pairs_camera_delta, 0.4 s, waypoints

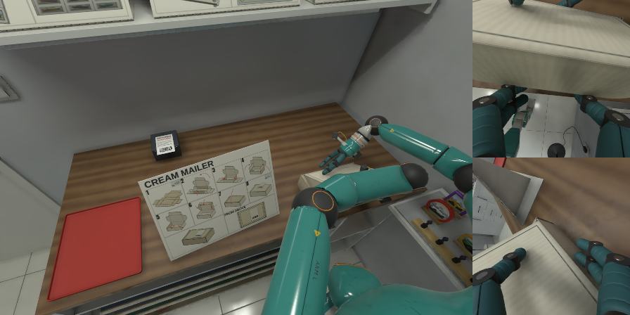R 356 45 851, -64 68 36, 34 -17 93, 77, tips 0 -48 145, 12 47 147, -12 45 147. L 426 143 758, -7 40 91, 93 -30 21, 72, tips 0 45 146, 12 -44 147, -12 -44 147. Base. Camera 1605, 1 -65 -76

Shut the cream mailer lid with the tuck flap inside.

R: position x=-6 y=+8 z=+3 rotation rx=+6.0 ry=+7.2 rz=-1.1 grip=-1 thumb thumb_x=+0 thumb_y=+0 thumb_z=+0 index index_x=+0 index_y=+0 index_z=+0 middle middle_x=+0 middle_y=-4 middle_z=+1 | L: position x=-2 y=-3 z=+0 rotation rx=+0.2 ry=-0.1 rz=+0.0 grip=-1 thumb thumb_x=+0 thumb_y=+0 thumb_z=+0 index index_x=+0 index_y=+0 index_z=+0 | base forward=+0 left=+0 turn_left=+0.0
